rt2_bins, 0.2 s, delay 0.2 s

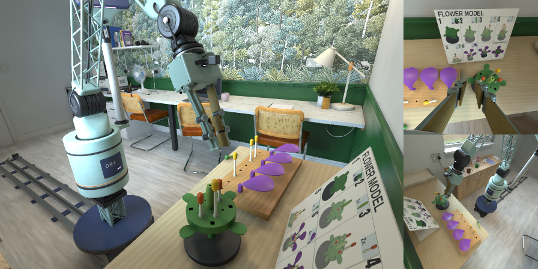R 869 -84 262, 41 -10 -91, -22 -98 0, 28. Camera 1132 -546 493, -53 76 -37, 83 56 -4

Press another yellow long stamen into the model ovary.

0 117 162 119 127 128 128 215
